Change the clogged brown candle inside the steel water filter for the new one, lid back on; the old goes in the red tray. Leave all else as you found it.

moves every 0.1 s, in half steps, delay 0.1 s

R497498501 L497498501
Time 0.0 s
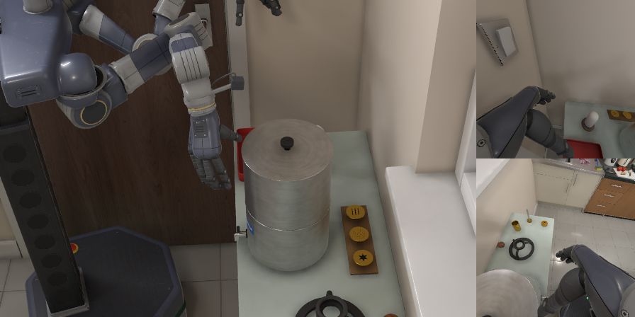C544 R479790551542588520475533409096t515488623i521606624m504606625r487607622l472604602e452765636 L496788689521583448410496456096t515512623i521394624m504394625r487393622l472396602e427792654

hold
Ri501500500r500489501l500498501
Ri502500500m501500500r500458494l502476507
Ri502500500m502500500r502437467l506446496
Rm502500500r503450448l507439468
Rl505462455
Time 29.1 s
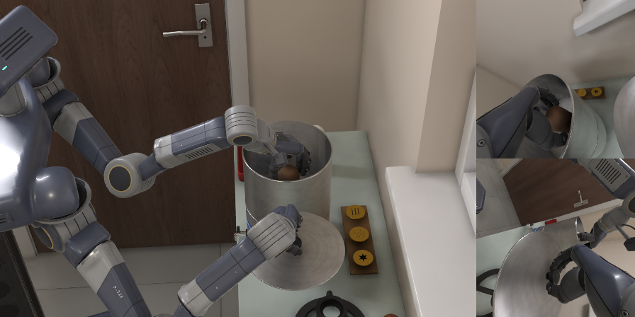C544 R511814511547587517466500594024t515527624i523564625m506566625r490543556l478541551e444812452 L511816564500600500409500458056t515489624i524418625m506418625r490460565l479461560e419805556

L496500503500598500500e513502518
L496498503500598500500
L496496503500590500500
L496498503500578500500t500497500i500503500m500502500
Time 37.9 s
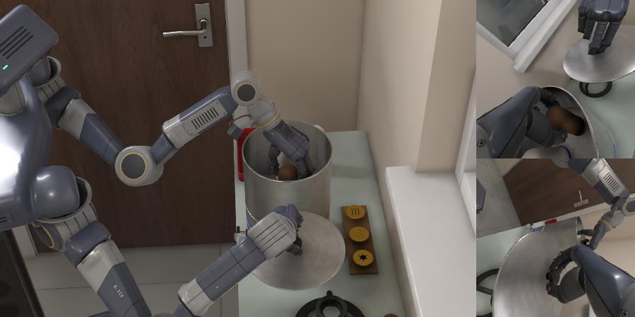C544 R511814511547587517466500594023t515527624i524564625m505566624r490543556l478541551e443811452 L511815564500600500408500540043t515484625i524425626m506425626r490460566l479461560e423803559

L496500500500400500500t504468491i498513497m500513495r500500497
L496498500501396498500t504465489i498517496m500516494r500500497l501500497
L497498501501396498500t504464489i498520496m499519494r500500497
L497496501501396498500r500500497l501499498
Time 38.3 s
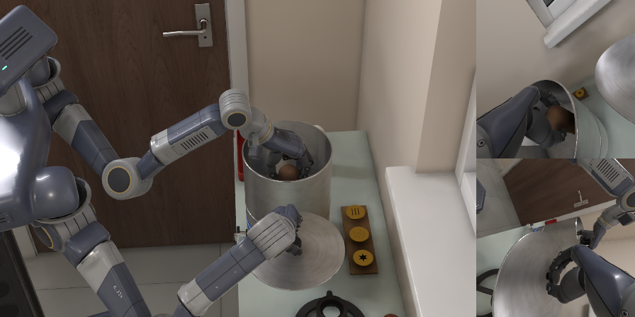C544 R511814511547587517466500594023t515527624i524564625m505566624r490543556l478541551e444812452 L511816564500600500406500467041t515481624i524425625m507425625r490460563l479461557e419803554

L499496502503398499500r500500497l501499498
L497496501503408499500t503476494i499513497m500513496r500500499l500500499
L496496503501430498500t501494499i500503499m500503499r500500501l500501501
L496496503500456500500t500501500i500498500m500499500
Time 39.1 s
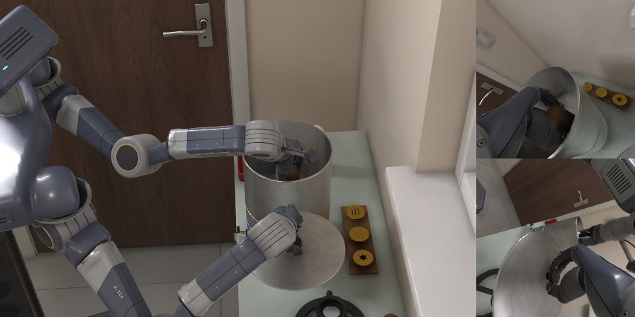C544 R511814511547587517466500594023t515527624i524564625m505566624r490543556l478541551e444812452 L511815564500600500451500413048t514485624i524421625m506421625r490460561l479461556e424793555

L495500502500588500500t500504500
L496500503500594500500t500501500r500500502l500500502
L496498503500598500500r500500502
L496498503500598500500t500499500r500500502
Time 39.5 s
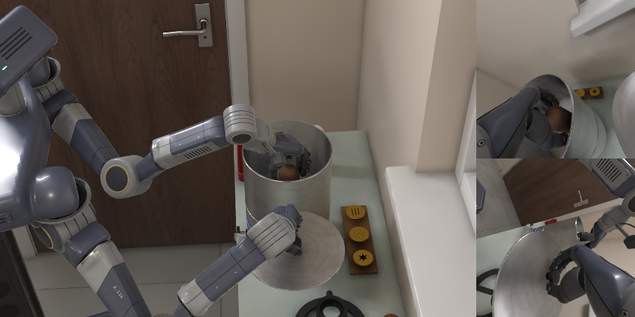C544 R511814511547587517466500594023t515527624i524564625m505566624r490543556l478541551e444812452 L511816564500600500408500462056t515490624i524418625m506418625r490460564l478461558e418803554

L496500503500598500500
L496500503500596500500e530484526
L496498503500588500500
L497496501500572500500t500496500i500504500m500504500l501500501
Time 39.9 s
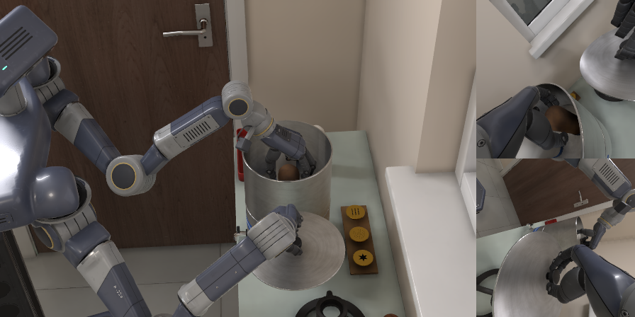C544 R511814511547587517466500594023t515527624i524564625m505566624r490543556l478541551e444812452 L511816564500600500405500532055t515489624i524418625m506418625r490460565l478461559e423801559

L497498501500532500500t500488500i500512500m500512500
L497498501498488499500t500488500m500512500
L496500500500444500500t500496500i499501500m500501500
L495500502502414501500t502484497i498506499m500504498r500499498l500500498e464518464
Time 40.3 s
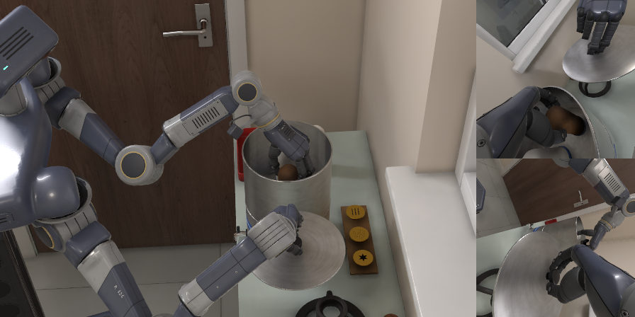C544 R511814511547587517466500594023t515527624i524564625m505566624r490543556l478541551e444812452 L511815564500600500410500543041t514482625i525425626m506427626r490460566l479461560e423802559

L495498502501400498500t504471492i498513497m500511495r500500497
L496498500501396498500t504466489i498518496m500515494l501500497
L497498501501396498500t504468490r500500497l501500497
L497498501501396498500t504466488i498522494m499519494r500500497
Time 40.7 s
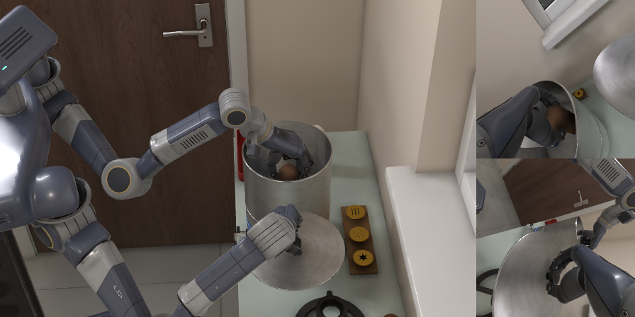C544 R511814511547587517466500594023t515527624i524564625m505566624r490543556l478541551e444812452 L511816564500600500404500471039t514479624i524424625m506426625r490460563l479461557e418803553

L497498501501398498500r500500497l500500498
L497498501502404501500t504474493i498517497m500514496
L496496503502424501500t501491499i499505500m501504499r500500501l501500500
Ri499495498m501491497 L496498503501450498500t500501500i500499500m501499500l500500501
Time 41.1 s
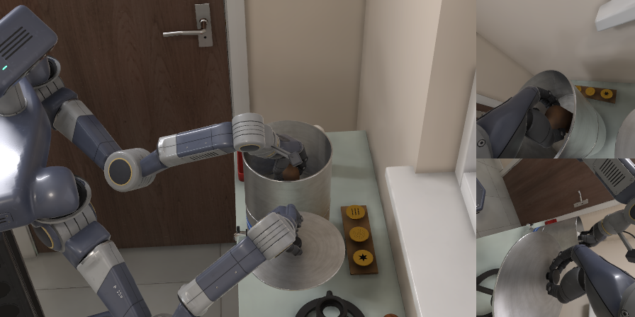C544 R511814511547587517466500594023t515527624i524564625m505566624r490543556l478541551e444812452 L511815564499600500448500415039t514479624i524425626m506426625r491460560l479461555e425791556

L496498503501480498500t500502500i500497500m500497500
L496498503500510500500t501502500i500496500m500497500
L497498501500544500500t501503500i500496500m500496500e475538479
L496500500500570500500t501508500i500495500m500495500r500500502l500500502
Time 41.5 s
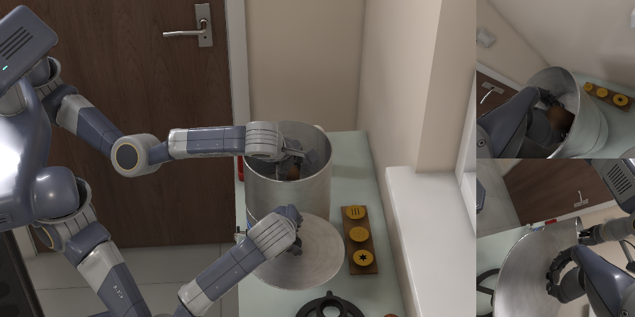C544 R511814511547587517466500594023t515527624i524564624m507566625r490543556l478541551e444811452 L511815564500600500453500412045t514483624i524421626m506423625r491460561l479461556e424792555

L495500502500584500500t501507500i499497500m500496500
L496498503500594500500t501504500
L496498503500598500500m500499500r499500502l500500502
L496498503500598500500
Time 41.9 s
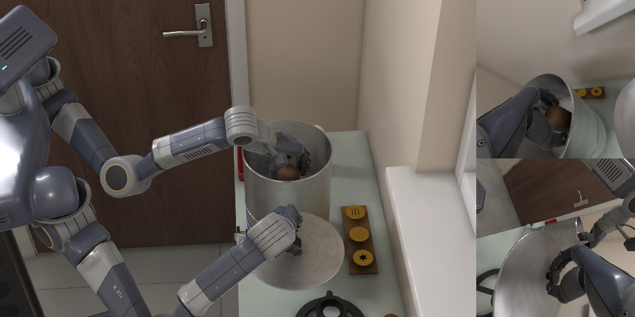C544 R511814511547586517466500594023t515527624i524564624m507566625r490543556l478541551e444811452 L511816564500600500409500458056t515489624i523418626m506418625r491460563l479461558e418803553

L496500503500598500500r500500502
L496498503500598500500e527484522
L497498501500590500500
L497498501500578500500t500497500i500502500m500502500
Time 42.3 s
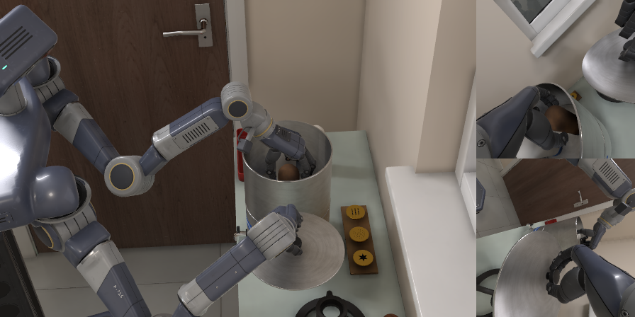C544 R511814511547587517466500594023t515527624i524564624m507566625r490543556l478541551e444812452 L511815564500600500404500529056t515489624i523418626m506418625r490460566l478461559e423801558

Lt500489500i500510500m500511500
L496498503498496499500t500488500i500511500m500512500
L494498499500452500500t500498500i500501500m500501500
L494498499500418500500t501487498i500503499m500505498r500499499l500500499
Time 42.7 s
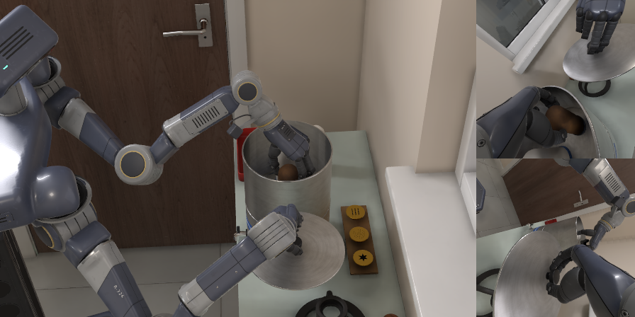C544 R511814511547587517466500594023t515527624i524564624m507566625r490543556l478541551e444812452 L511815564500600500411500545043t515483625i524425626m506424626r490460566l479461559e423801558

L496498500500402500500t503473493i499511497m500512495r500500497l501500497e466514465
L497498501501396498500t504465489i499517496m499519494
Rt501515496i499496499 L497498501503396499500m499519494r500500497l501499497
L497498501501396498500t504465488i498519495m499521493r500500497l501499498
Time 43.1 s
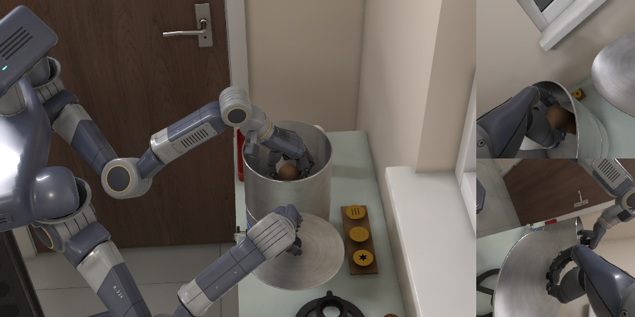C544 R511814511547586517466500594023t515527624i524564624m507566625r490543556l478541551e444812452 L511816564500600500403500475040t515480624i524425625m506424625r491460563l479461556e418802553

L499496502501398498500l500500498
L499496502501402498500t503470491i498516497m500518495r500500498l500500498
L498496504503420499500t501487497i499506499m500508498r500499500l500500499
L496496503503444499500t500501500i500499500m500499500r500500501l500500501
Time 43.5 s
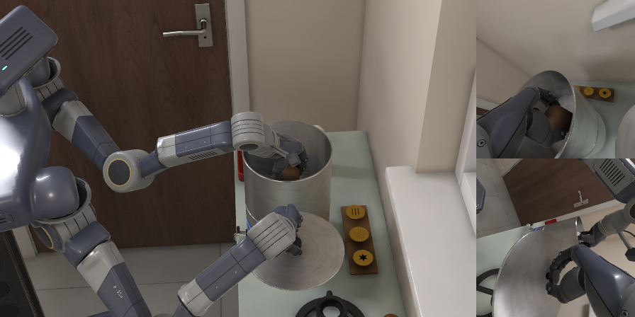C544 R511814511547586517466500594023t515527624i524564625m507566625r490543556l478541551e444812452 L511816564500600500445500416040t515480624i524426625m505424625r491460560l479460554e424791555

L496496503501468498500t500501500i500498500m500498500
Lt500502500i500497500m500497500r500500501
Lt501503500i500496500m500496500
Lt501507500i500494500m500494500r500500502l500500502
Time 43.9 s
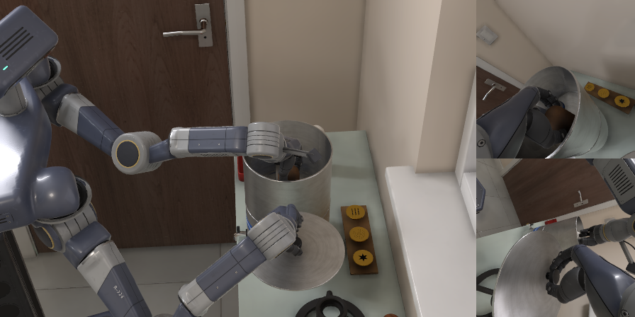C544 R511814511547586517466500594023t515527624i524564625m507566625r490543556l478541551e444812452 L511815564501600501463501407046t514483624i524423625m505421625r491460561l479460555e427787557

Lm501497500
Lt500504500r499500502l500500503
Lt500501500r499500502
L496500500l500500502
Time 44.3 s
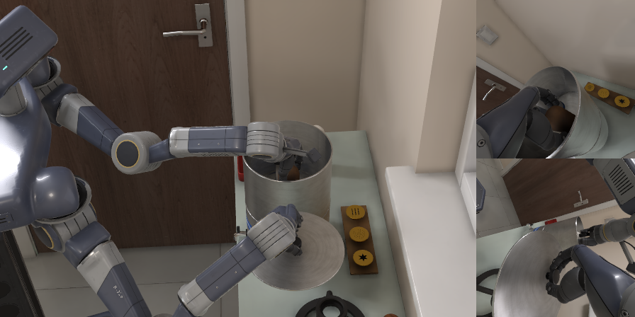C544 R511814511547587517466500594023t515527624i524564625m507566625r490543556l478541551e444812452 L511815564500600501463501407057t515489624i524418625m506417625r490460564l478460558e427787557

Lr500500502
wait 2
L496500503500506500500
L496500503500518500500
L497498501497544501500e472540479
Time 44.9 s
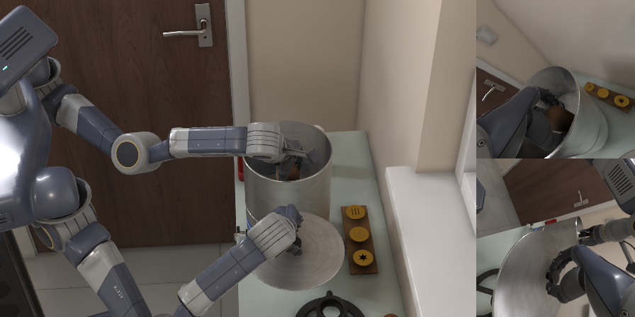C544 R511814511547587517466500594023t515527624i524564625m507566625r490543556l478541551e444812452 L511816564500600501460501409057t515489624i524418625m506417625r490460566l478461559e426789556

L495498502499570502500
L495498502500586500500
L496498503500594500500
L496498503500596500500
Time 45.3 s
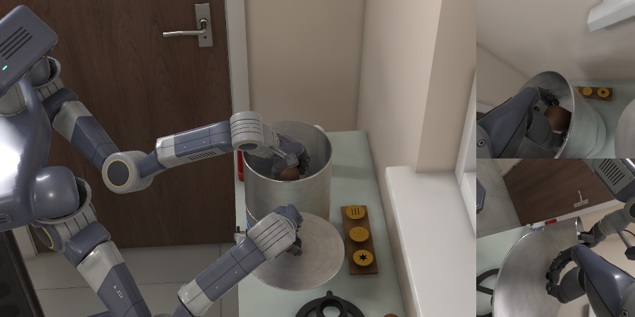C544 R511814511547586517466500594023t515527624i524564625m507566625r490543556l478541551e444811452 L511816563500600500418499443057t515489624i524418625m506417625r490460566l478461559e419801552

L496500503501598498500e498512504
Rm499490496 L496500503501598498500
L496498503500598500500
L496498503500590500500
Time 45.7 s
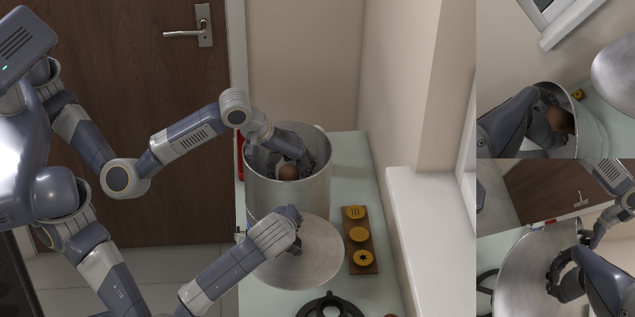C544 R511814511547587517466500594023t515527624i524564625m506566625r490543556l478541551e444812452 L511816564500600500401500512057t515489624i524418625m506417625r490460566l478461559e421802555

L496498503500578500500t500497500i499503500m500503500
Lt500489500i499511500m500511500
L497498501500496500500t500488500i500512500m500512500
L496498498500452500500t500498500i500501500m500501500e478508473
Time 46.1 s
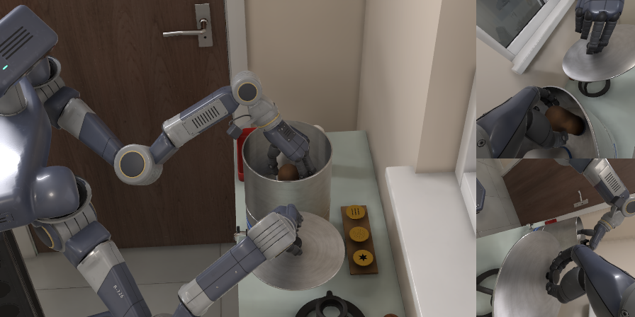C544 R511814512547587517466500594023t515527624i524564625m506566625r490543556l478541551e444812452 L511816564500600500414500552044t515484624i523424625m506424625r490460566l478461559e425799560

L496498500500418500500t501489498i500502499m500502498r500500499l501500499
L496498500500402500500t503474494i499509498m500509496r500500497l501500498
L497498501501396498500t504465489i498516496m499516494l501500497
L499496502501396498500t504468490i498516496m499516495r500500497
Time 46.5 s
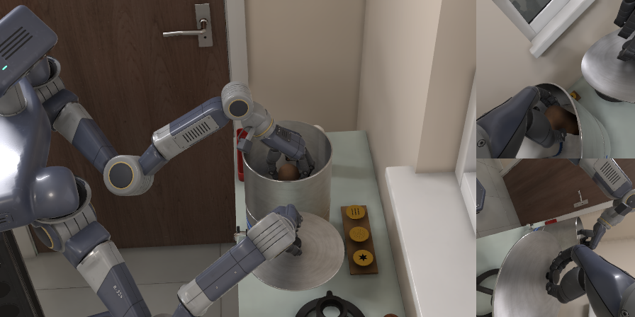C544 R511814511547586517466500594023t515527624i524564625m506566625r490543556l478541551e444812452 L511816564499600500400499494040t515480624i524426625m506425625r490460564l479460558e418803553

L499496502501396498500t504466488i498519495m499520494r500500497l500500498
L499496502503398499500r500500497l500500498
L496496503503402499500t503470491i498516496m500517495
L496496503501420498500t501487498i499507499m500507498r500499500l501500500
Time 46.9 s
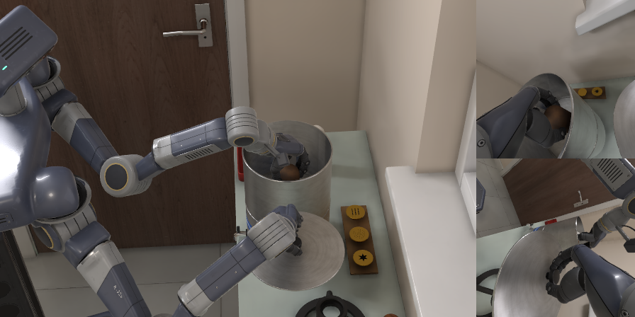C544 R511814511547587517466500594023t515527624i524564625m506566625r490543556l478541551e444812452 L511816563499600500432500426038t515479624i524426625m506425625r490460561l479460555e422794554

L496496503501444498500t500501500i500499500m500499500r500500502l500500501
Lt500502500i500498500m500498500
L495498502500502500500t500502500i500497500m500497500l500500501
L495498502498536499500t500503500i500496500m500496500e478532478
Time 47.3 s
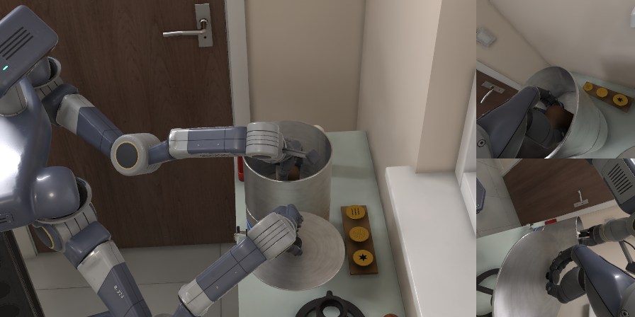C544 R511814511547587517466500594023t515527624i524564625m506566625r490543556l478541551e444812452 L511816564500600500460500408044t515482624i524424625m506423625r490460562l479460556e426788556

L496498503498566499500t499508500i500494500m500494500r500500502l500500502
L495500502500584500500t500506500i500496500m500497500
L496500503500592500500t500504500r500500502
L496500503500596500500r500500502l500500502
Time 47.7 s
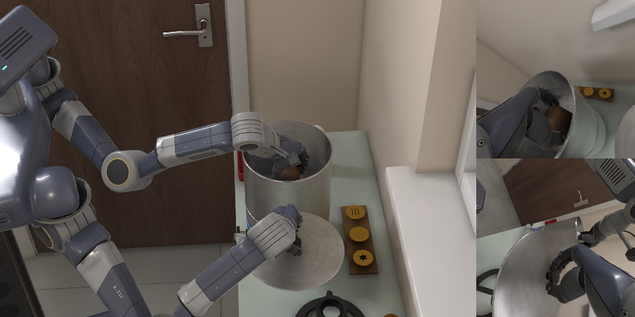C544 R511814511547586517466500594023t515527624i524564625m506566625r490543556l478541551e444811452 L511816563500600499420500439055t515488624i524418625m506418625r490460564l478460557e418800552

L497498501500598500500
L497498501501600498500i500499500m501499500e512500512
Rt499515496i500497499 L496500503501600498500
L496498503500592500500
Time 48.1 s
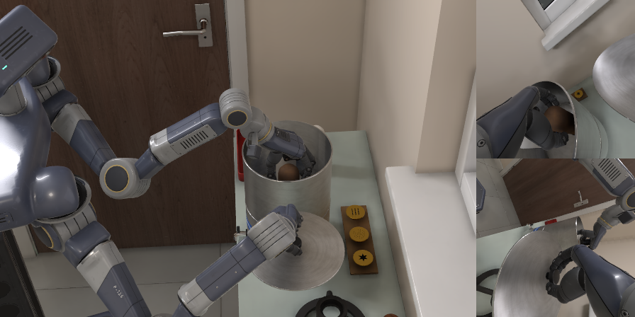C544 R511814511547587517466500594023t515527624i524564625m506566625r490543556l478541551e444812452 L511816563500600500400500509056t515489624i524418625m506418625r490460565l478460559e420801554

L496498503500582500500t500499500i500501500m500501500
L497498501500550500500t500490500i500509500m500509500
L497498501500504500500t500488500i500512500m500512500
L496498500500458500500t500493500i500507500m500508500e480508477
